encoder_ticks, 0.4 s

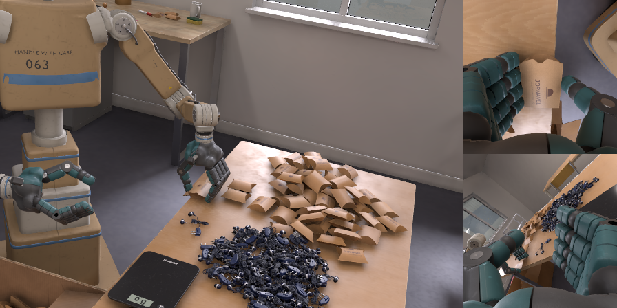R joints 27 9 71 97 -61 56, 659 -15 182, 41 91 0, 59 -27 -76, 50, tips 0 -40 180, 43 36 184, 14 36 184, -14 36 184, -43 36 184. L joints 11 38 102 37 -106 55, 451 430 26, 4 4 -100, -71 -70 -6, 64, tips 0 49 180, 43 -42 184, 14 -42 184, -14 -42 184, -43 -42 184. Torso joints 488. Camera 1932 -291 948, -79 44 -43, 43 90 12
2360,2152,2857,3149,1356,2690,50,0,-40,180,43,36,184,14,36,184,-14,36,184,-43,36,184,2176,2485,3206,2473,840,2672,64,0,49,180,43,-42,184,14,-42,184,-14,-42,184,-43,-42,184,488

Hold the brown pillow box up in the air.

2361,2152,2855,3150,1356,2689,50,0,-40,180,43,36,184,14,36,184,-14,36,184,-43,36,184,2189,2563,3264,2622,880,2857,50,0,45,180,43,-40,183,14,-40,183,-14,-40,183,-43,-40,183,488
